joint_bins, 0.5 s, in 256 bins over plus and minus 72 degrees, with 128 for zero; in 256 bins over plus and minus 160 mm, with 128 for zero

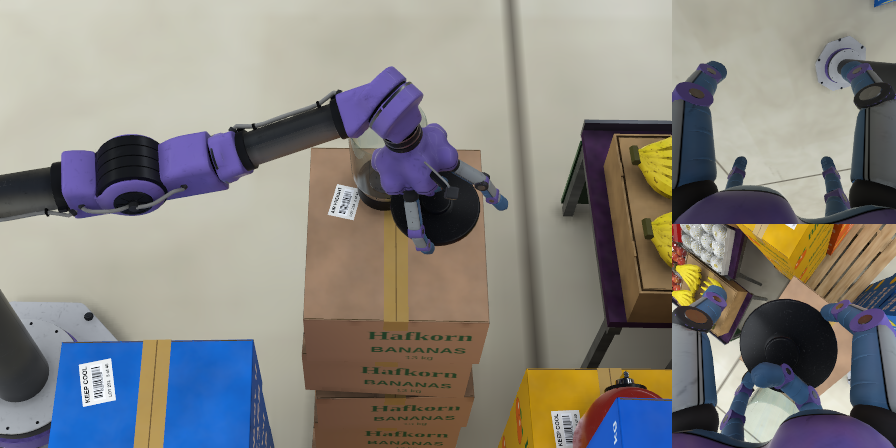R joints 86 18 23 32 -112 -125, 830 -547 1170, 25 -19 -95, -75 59 -32, 64, tips 0 -110 179, 80 0 181, 0 -26 114, -80 0 181. L joints -2 137 118 -71 81 -93, 444 406 1194, 0 0 -100, 0 -100 0, 195, tips 0 110 179, 110 0 179, 0 -110 179, -110 0 179. Camera 306 -1282 2646, 21 45 -87, 89 -45 -1

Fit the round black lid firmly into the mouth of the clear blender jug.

125 115 145 136 107 148 84 128 128 128 128 128 128 128 128 128 128 128 128 128 128 128 128 128 128 255 128 128 128 128 128 128 128 128 128 128 128 128
